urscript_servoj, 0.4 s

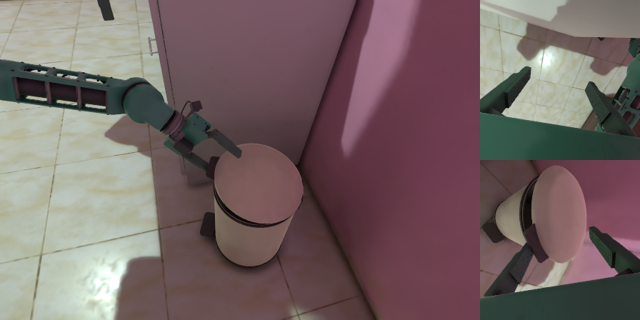R joints 8 -16 25 67 -15 -36 -48, 530 -363 434, 67 -31 -67, 61 -28 74, 104. L joints -40 -32 83 62 60 -148 100, 327 -37 694, 0 0 -100, 0 -100 0, 104. Torso joints 55. Camera 429 -801 1009, 20 59 -78, 96 -26 5
servoj([0.1412, -0.2806, 0.4365, 1.1611, -0.2636, -0.6295, -0.8415]) # right
rq_move(0) # right
servoj([-0.6939, -0.5539, 1.4433, 1.0737, 1.0446, -2.5754, 1.7381]) # left
rq_move(0) # left
set_torso([0.055])

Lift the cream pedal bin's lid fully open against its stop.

servoj([0.1577, -0.3432, 0.5536, 1.3100, -0.1929, -0.7266, -0.9054]) # right
servoj([-0.6939, -0.5497, 1.4412, 1.0721, 1.0426, -2.5740, 1.7366]) # left
